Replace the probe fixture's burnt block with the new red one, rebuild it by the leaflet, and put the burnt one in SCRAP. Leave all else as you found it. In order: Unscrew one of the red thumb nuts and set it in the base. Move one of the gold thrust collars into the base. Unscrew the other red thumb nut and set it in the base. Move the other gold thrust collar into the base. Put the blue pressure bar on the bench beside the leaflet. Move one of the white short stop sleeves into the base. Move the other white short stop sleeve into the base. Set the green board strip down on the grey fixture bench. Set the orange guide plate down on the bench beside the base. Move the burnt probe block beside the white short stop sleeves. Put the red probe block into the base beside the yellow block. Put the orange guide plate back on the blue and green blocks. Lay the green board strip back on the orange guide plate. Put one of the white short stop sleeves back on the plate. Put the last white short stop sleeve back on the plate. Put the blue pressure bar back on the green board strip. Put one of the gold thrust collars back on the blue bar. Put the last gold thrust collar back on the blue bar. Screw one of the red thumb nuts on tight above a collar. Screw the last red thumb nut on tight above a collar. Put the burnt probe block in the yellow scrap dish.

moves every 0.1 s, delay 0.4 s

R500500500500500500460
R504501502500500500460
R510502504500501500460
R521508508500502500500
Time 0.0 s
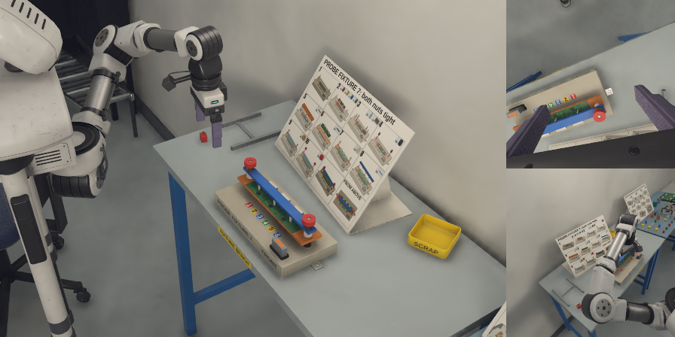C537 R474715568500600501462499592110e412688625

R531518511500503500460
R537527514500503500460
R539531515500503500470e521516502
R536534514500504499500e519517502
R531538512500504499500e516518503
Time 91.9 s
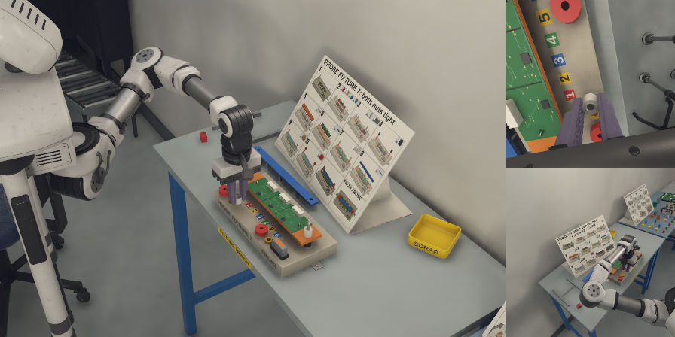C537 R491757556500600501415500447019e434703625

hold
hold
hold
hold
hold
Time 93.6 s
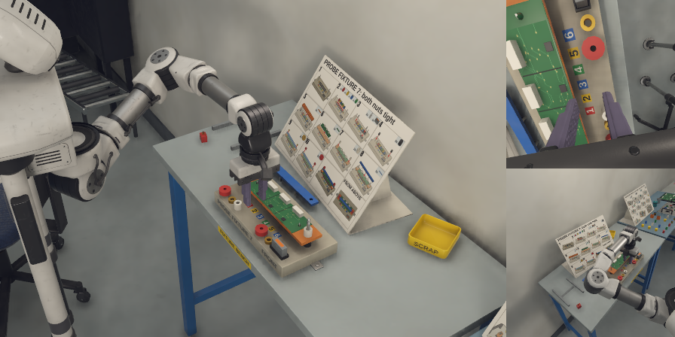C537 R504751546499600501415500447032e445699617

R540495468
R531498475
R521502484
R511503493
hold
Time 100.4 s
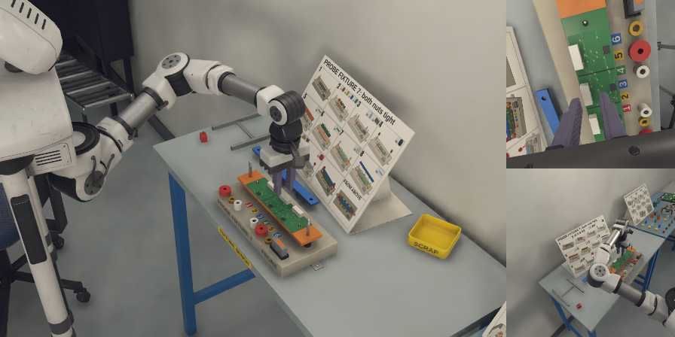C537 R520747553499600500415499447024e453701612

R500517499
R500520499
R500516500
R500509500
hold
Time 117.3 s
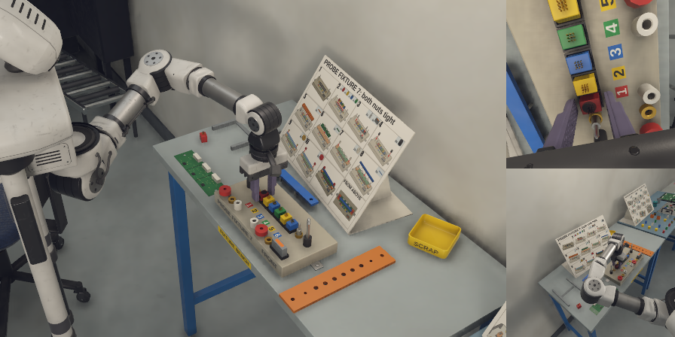C537 R507761565500600500415500447036e439704623

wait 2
R500499500
R500496500
R500487500
R499478499
R494477492
R487483482
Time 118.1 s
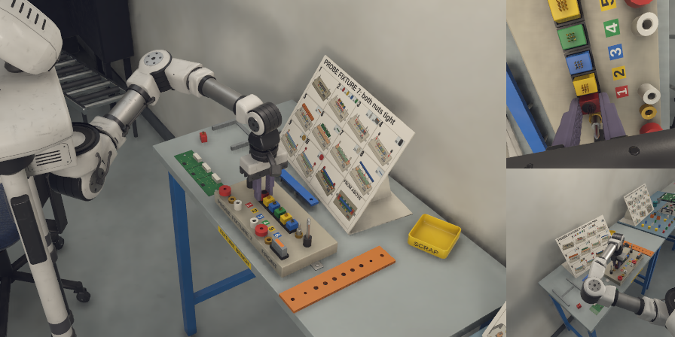C537 R507761565500600500415500447023e439704623

R479494470
R475503464e509501496
R478509468e513513498
R485510478e511514499
R492507490e505508500
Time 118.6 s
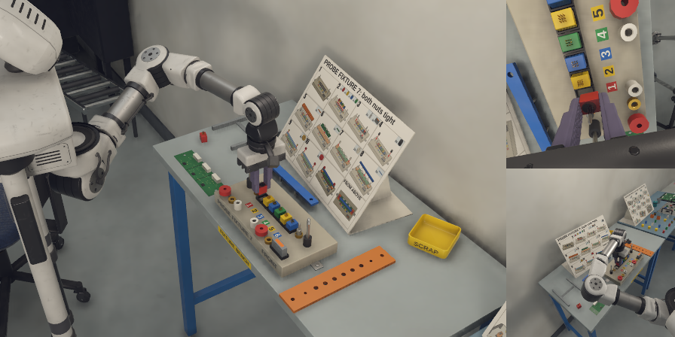C537 R505753562500600500415500447023e438700622

hold
hold
hold
R501507500
R501513499
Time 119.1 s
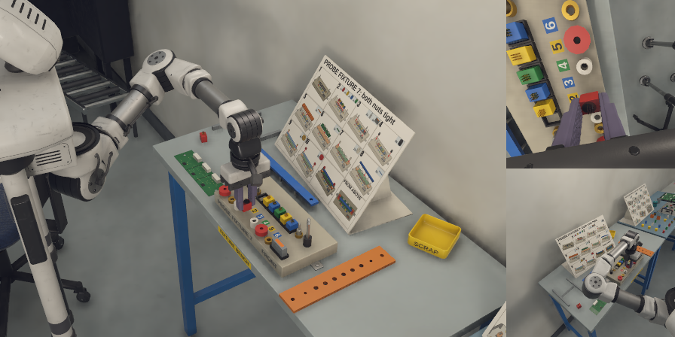C537 R496756549500600501415500447023e443702620

R501515499
R500511500500500500513
hold
R500502500
hold
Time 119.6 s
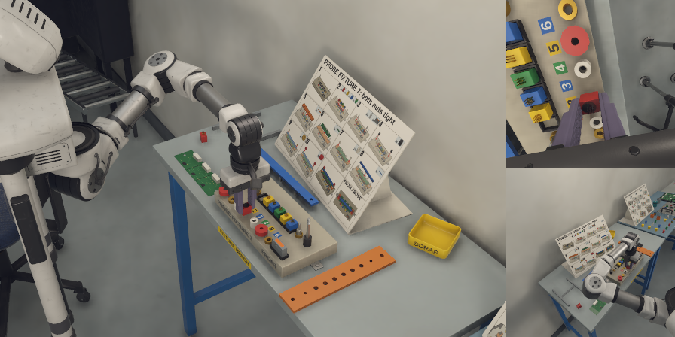C537 R496759549500600501415500447023e443704621

hold
hold
hold
hold
R500489500
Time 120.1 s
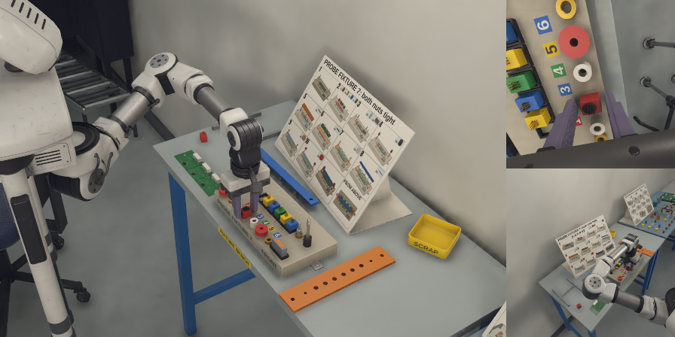C537 R496761549500600501415500447036e443705621

R499479502500499500500
R496479512500496500500
R492487525500491500500
R487496540500486500500
R484500548500482500500
R482503553500480500500
R482503553500479500500
R483503553500479500500
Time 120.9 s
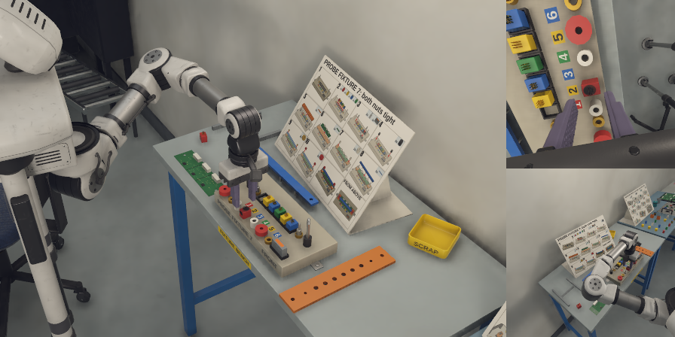C537 R495755553500600501418500442036e438702623

R483503553500479500500
R483503554501479501500
R482503554501479501500
R482503553501479500500
R482504553500479500500
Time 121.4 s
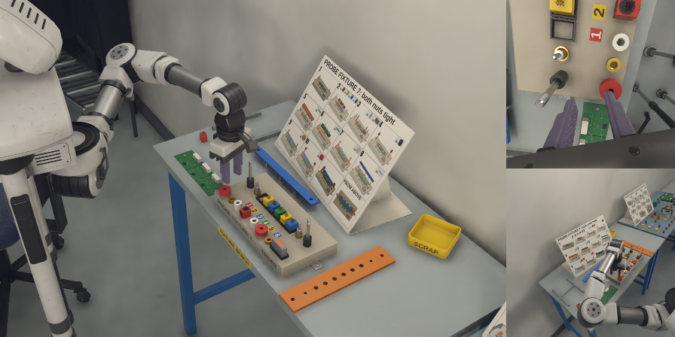C537 R486755578500600500442500418036e414704632

R482503553500479500500
R483503554500479500500
R483503554501479500500
R482503553501479500500
R482503552501480500500
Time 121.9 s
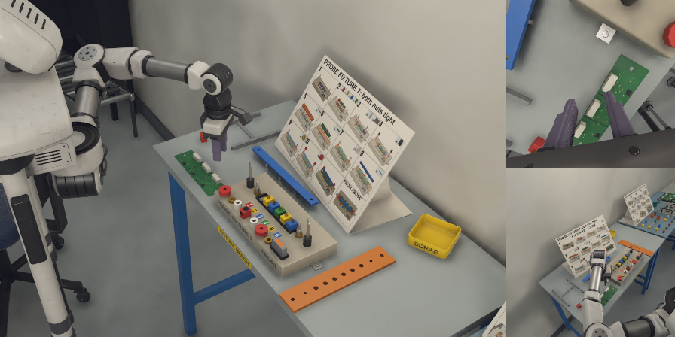C537 R477757605500600500475500403036e392706634

R483503549500480500500
R487505538500483500500
R492507526501488500500
R496506513501494500500
R499504505
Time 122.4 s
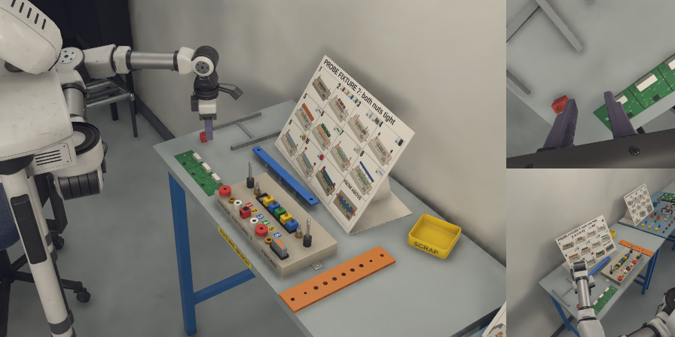C537 R467758631500600500511500401036e378707632

hold
R501501499500500500500
hold
hold
hold
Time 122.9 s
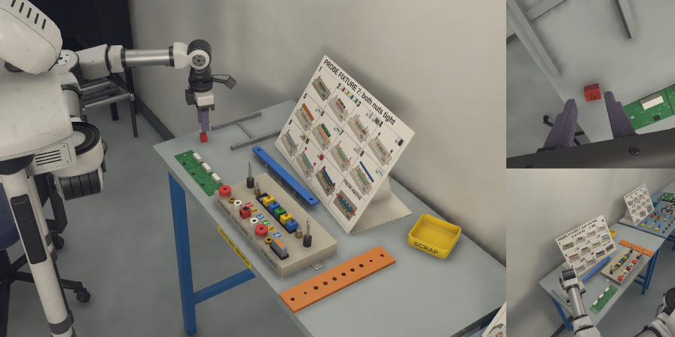C537 R463761643500600500530500404036e374709631

R498505498
R497511497e497508501
R497517498e497511502
R499519500e499510502
R499517500e500506501
R500512500e500506501
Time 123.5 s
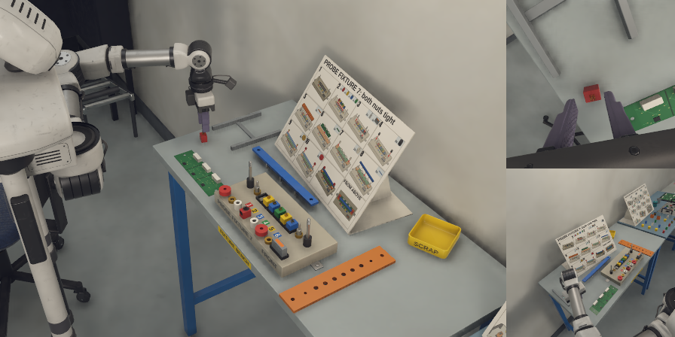C537 R463762642500600500529500404036e374709631

Re500504501
R500502500
hold
R500500500500499500464
R500500500
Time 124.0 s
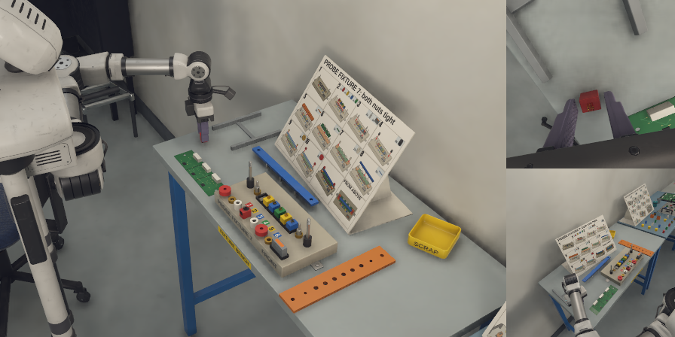C537 R463770642500600500530500404036e373713632

hold
hold
hold
hold
hold
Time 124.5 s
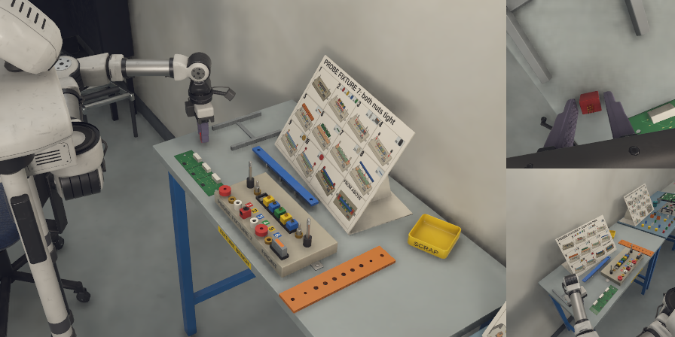C537 R463770642500600500530500405027e373714632

hold
R500497500
R501492499500501500500
R504481492500505500500
R510472482500509500500
R517469470501514500500
R522473460500518501500
R525477454500521501500
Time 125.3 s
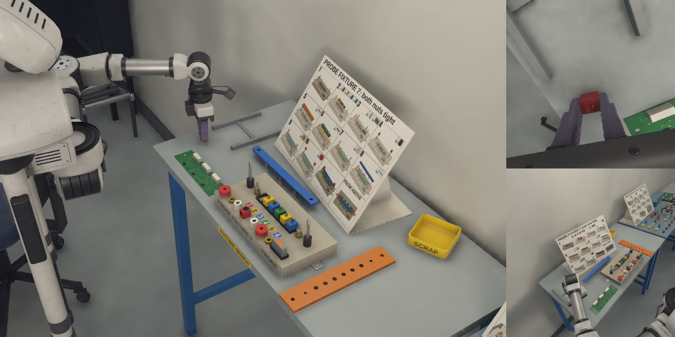C537 R463769642500600500530500405023e374713632

R526479453499521500500
R527479453499521500500
R527479453499521500500
R527479452500521500500
R526480452500521500500
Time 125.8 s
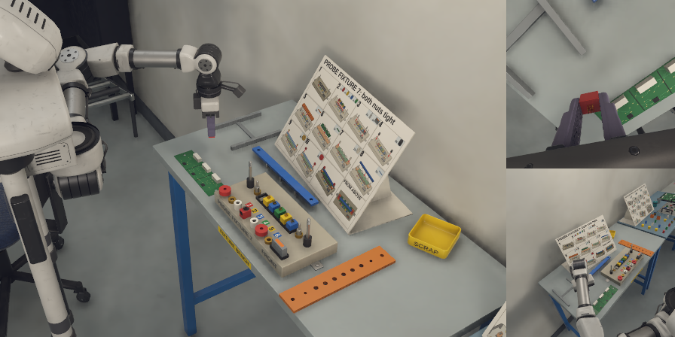C537 R471756627499600501505501400023e383706632

R526481452500521500500
R527483452499520500500
R527485451499520500500
R527488451500521500500
R527495451500521500500
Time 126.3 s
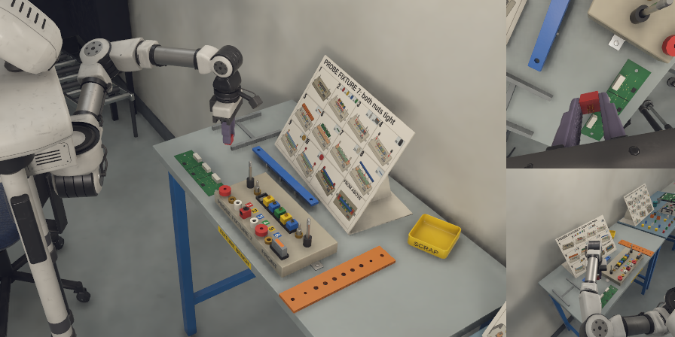C537 R485745603499600501469501405023e401700632

R527503452500521500500
R524518457499521500500
R519530466499520499500
R511533479500517499500
R505527491500512499500
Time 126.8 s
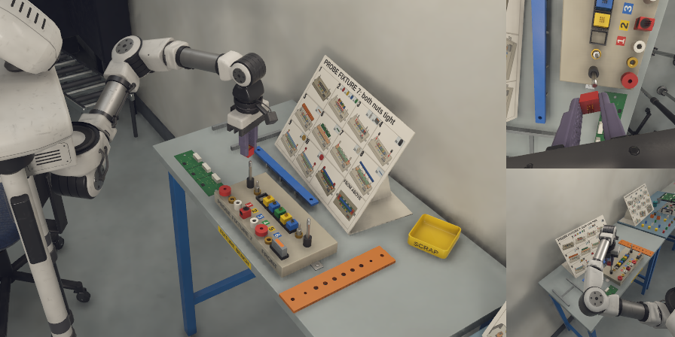C537 R499738579499600501437500422023e425696626

R502515498500507500500
R500507500
R500502500
hold
hold
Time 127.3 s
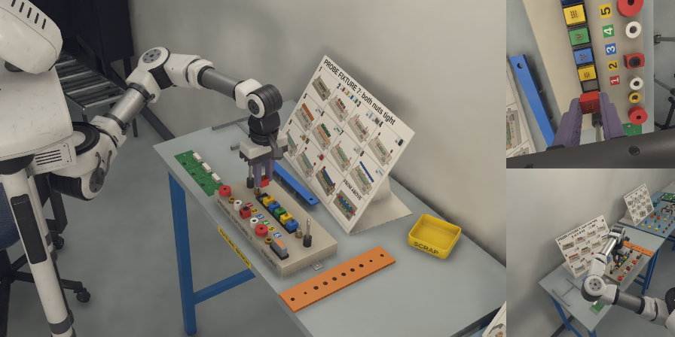C537 R507750565500600501416500445023e439702622

hold
R500508501
R500516501
R500519501
R500516500
R500512500
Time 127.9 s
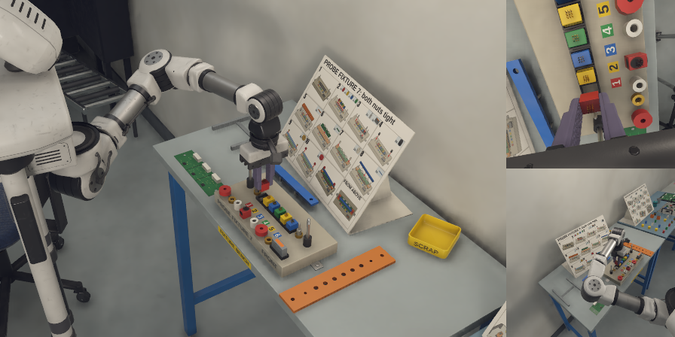C537 R507752565499600501415500447023e440703622

R500510500499500499500
R500507500
hold
hold
R500501500500500500513
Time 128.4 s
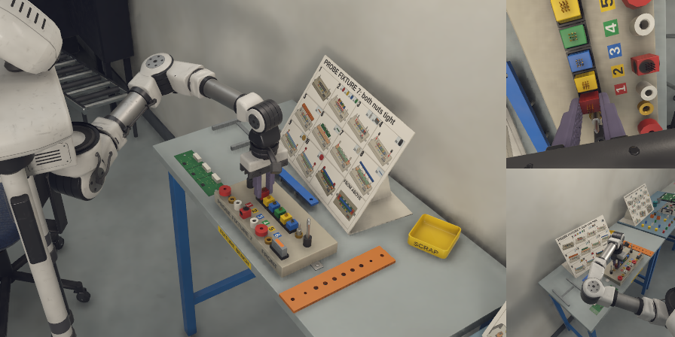C537 R507760565499600501415500447023e440707623

hold
hold
hold
hold
hold
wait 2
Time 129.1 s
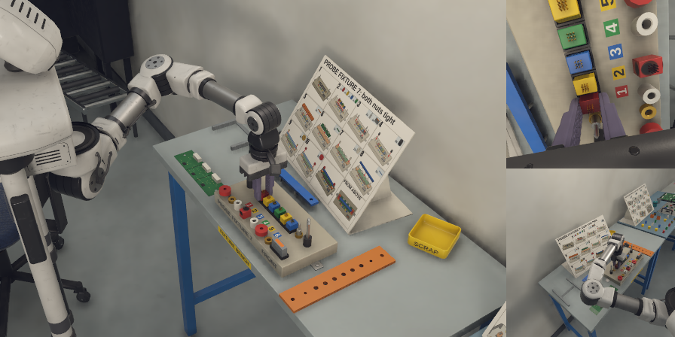C537 R507761565500600500415500447029e440708624

R500489500
R501476499500499500534
R505463493501494500500
R511457485500488500500
R519461473500481501500
R525470464500476501500
R530481457500473500500e536484463
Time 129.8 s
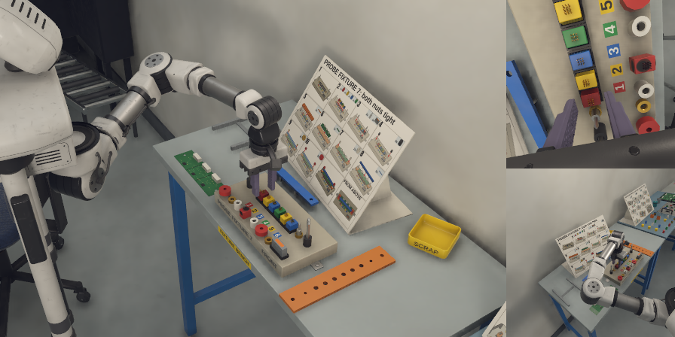C537 R507756565500600500416500446036e439706624

R532488455500472499500e541499463
R532494454500472500500e540503461
R533499453500472500500e537500458
R533502453500472499500
R533504454500472499500
